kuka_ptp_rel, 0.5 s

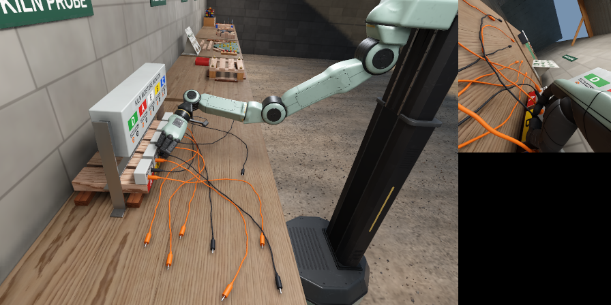R joints 5 48 50 56 -78 -102, 834 120 72, 45 25 -86, 1 96 29, 0, tips 22 41 129, 25 70 131, 8 52 83, -14 49 73. Torso joints 610. Base. Camera 614 939 622, -3 -85 -53, -100 0 6

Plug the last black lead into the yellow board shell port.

PTP_REL {A1 -0.07, A2 -1.50, A3 2.51, A4 -0.35, A5 -0.40, A6 0.97}
GRIP(0.0)
SET_thumb({thumb_x 1.0, thumb_y 6.8, thumb_z -3.0})
SET_index({index_x 1.1, index_y -5.8, index_z -2.7})
SET_middle({middle_x 0.1, middle_y -0.1, middle_z -8.9})
SET_ring({ring_x -0.3, ring_y 1.3, ring_z -7.2})
